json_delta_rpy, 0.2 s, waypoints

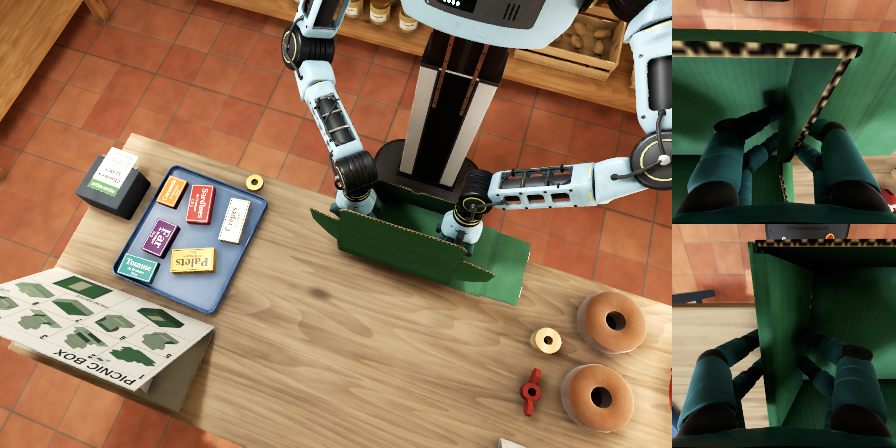R 404 -124 903, 0 1 -100, -1 100 1, 31, tips 18 -24 130, 19 23 130, -19 23 130, -19 -23 130. L 402 111 881, 21 1 -98, -1 100 0, 0, tips 17 5 130, 19 -8 130, -19 -7 130, -19 6 131. Base. Camera 797 9 1960, -31 -15 -94, -35 94 -3

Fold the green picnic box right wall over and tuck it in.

{"right": {"position": {"x": 1.1, "y": 0.6, "z": -0.4}, "rotation": {"roll": 0.0, "pitch": 0.1, "yaw": 0.1}, "grip": 0.11, "thumb": {"thumb_x": 0.0, "thumb_y": 4.4, "thumb_z": -0.9}, "index": {"index_x": 0.0, "index_y": -8.0, "index_z": -2.0}, "middle": {"middle_x": 0.0, "middle_y": -8.0, "middle_z": -2.0}, "ring": {"ring_x": 0.0, "ring_y": 9.5, "ring_z": -3.0}}, "left": {"position": {"x": 0.2, "y": 1.6, "z": -9.2}, "rotation": {"roll": 0.0, "pitch": 0.2, "yaw": 0.1}, "thumb": {"thumb_x": 1.5, "thumb_y": -14.8, "thumb_z": -7.2}, "index": {"index_x": 0.0, "index_y": 20.8, "index_z": -10.8}, "middle": {"middle_x": 1.0, "middle_y": 19.1, "middle_z": -10.3}, "ring": {"ring_x": 0.0, "ring_y": -23.8, "ring_z": -13.6}}, "base": {"forward": -0.1, "left": 0.0, "turn_left": 0.0}}
